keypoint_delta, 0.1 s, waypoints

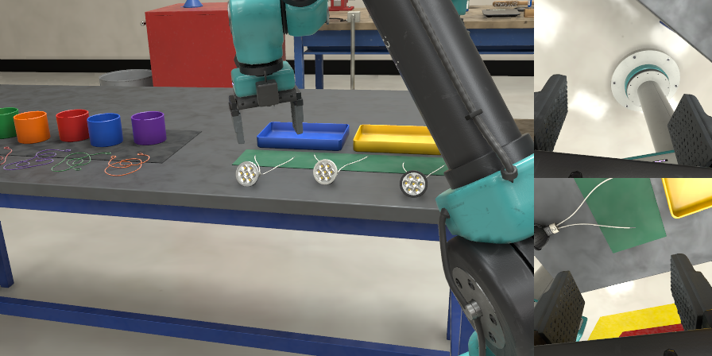R 327 268 1213, -8 99 -8, 47 11 88, 75. L -11 290 988, 6 99 12, 99 -8 15, 87. Camera 449, -2 36 93, 100 5 0

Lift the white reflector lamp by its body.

R473514505514497491471500498 L520515515500497499507499514
